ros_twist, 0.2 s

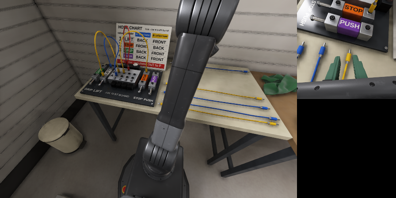R 502 -7 86, -4 63 -78, 94 28 18, 26. Base. Head 13 48. Camera -92 17 506, 65 15 -74, 23 -97 0

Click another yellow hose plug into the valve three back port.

twist: {linear: {x: 0.021, y: -0.060, z: -0.029}, angular: {x: 0.29, y: 0.39, z: -0.51}}
gripper: {position: 0.026}
cmd_vel: {linear: {x: 0.000, y: 0.000}, angular: {z: 0.00}}
head: {pan: 0.00, tilt: 0.00}
